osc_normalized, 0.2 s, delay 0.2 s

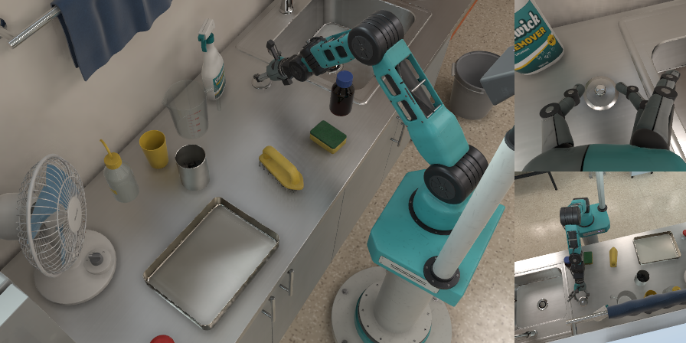R 686 -134 53, 76 -15 -63, -20 -98 0, 42, tips 0 -29 122, 19 82 112, 0 28 123, -19 86 108. Camera -22 871 1251, 35 -46 -82, -83 -56 -3

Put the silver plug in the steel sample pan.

[0.008, -0.008, -0.063, 0.000, 0.000, 0.000, 0.44, 0.000, 0.035, -0.006, 0.000, -0.006, 0.009, 0.000, -0.053, -0.006, 0.000, -0.017, 0.012]
